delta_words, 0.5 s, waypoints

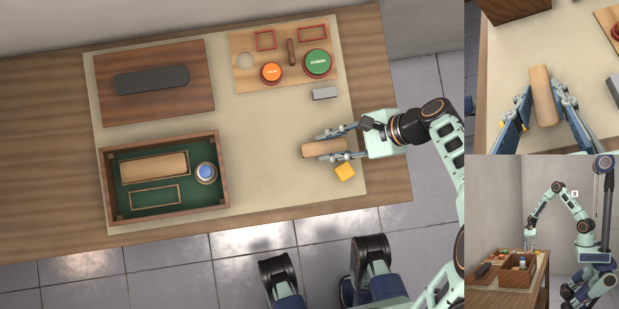R 226 1354 124, -65 75 -11, -16 0 99, 33. Base. Camera 1406, 1 100 8, 100 -1 0

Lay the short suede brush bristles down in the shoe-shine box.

R left 5 up 30 cw 1 close 33 B500500500
